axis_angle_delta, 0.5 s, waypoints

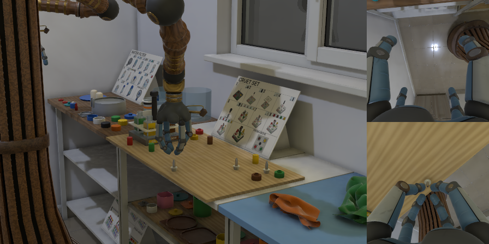R 370 -379 98, 0 0 -100, -100 1 0, 25, tips 0 -22 179, 22 0 179, 0 22 179, -22 0 179. L 110 653 311, 0 1 -100, 66 -75 0, 195, tips 0 110 179, 110 0 179, 0 -110 179, -110 0 179. Base. Camera -548 -2062 698, 48 84 -25, 87 -49 0

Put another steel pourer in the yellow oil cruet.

right position: 0.1 -0.1 -1.1; rotation: -0.96 -0.26 0.09 0.4; gripper: 2.5; thumb: 0.0 -0.1 0.0; index: 0.1 0.0 0.0; middle: 0.0 0.1 0.0; ring: -0.1 0.0 0.0
left position: 0.1 0.1 0.0; rotation: -0.81 0.58 -0.08 0.1
base: 0.0 0.0 0.0
